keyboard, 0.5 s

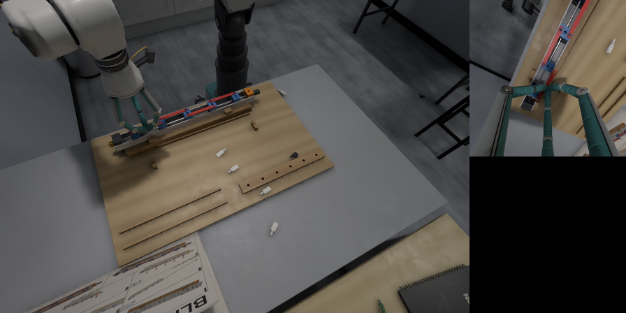R -221 508 371, 0 100 -1, 41 0 -91, 0, tips 0 -9 198, 5 2 199, -4 2 199. Base. Camera 607, 3 87 49, 100 -3 0

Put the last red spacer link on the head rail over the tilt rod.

> f1 w1
